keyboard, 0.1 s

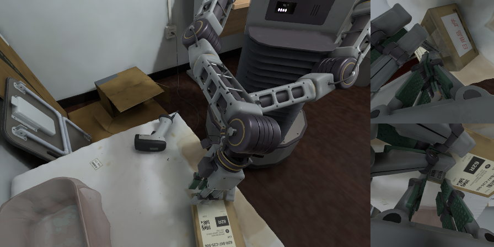R 43 490 223, -35 93 -6, 13 -1 -99, 29. L 108 507 227, -15 57 -80, 14 82 56, 0. Camera 606, 0 72 69, 100 -1 0

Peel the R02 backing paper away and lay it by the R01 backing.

R> x6 L> d1
